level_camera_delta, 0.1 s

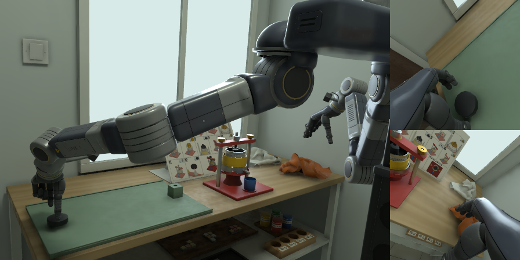R 502 229 1230, 0 100 0, -50 0 87, 96, tips 15 -12 123, 21 106 124, 4 106 125, -13 107 122, -28 104 102. L -365 391 823, 0 100 1, 48 0 -87, 75, tips 15 -2 124, 24 -92 125, 6 -91 125, -10 -40 66, -21 -39 59. Base. Camera 452, 1 18 98, 100 -6 0

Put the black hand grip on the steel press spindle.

R500500500500500500500 L501500501500500500499t500500500i500500500m500500500r500500500l500500500
